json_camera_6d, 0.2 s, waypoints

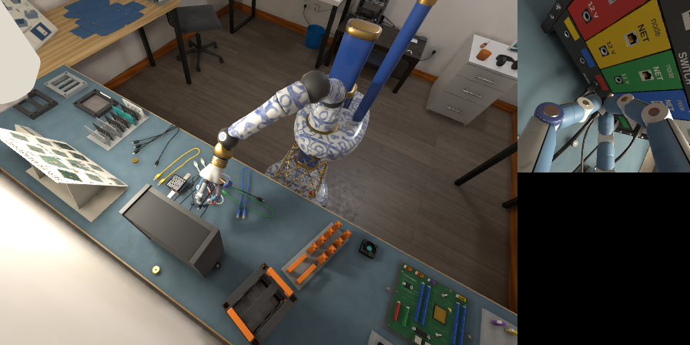R -205 109 862, -40 91 14, -89 -33 -32, 8, tips 0 -12 147, 8 5 145, -11 10 147. Base. Camera 953, 7 -52 -85
{"arm": {"position": [-0.205, 0.109, 0.862], "rotation": [0.244, 0.255, -0.935, -0.885, -0.335, -0.323], "gripper": 0.008, "thumb": [0.000, -0.012, 0.147], "index": [0.008, 0.005, 0.145], "middle": [-0.011, 0.010, 0.147]}, "base": [0.000, 0.000, 0.000]}

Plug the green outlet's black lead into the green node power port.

{"arm": {"position": [-0.218, 0.132, 0.861], "rotation": [0.186, 0.263, -0.947, -0.868, -0.408, -0.284], "gripper": 0.000, "thumb": [0.000, -0.008, 0.146], "index": [0.009, 0.006, 0.145], "middle": [-0.008, 0.005, 0.145]}, "base": [0.000, 0.000, 0.000]}
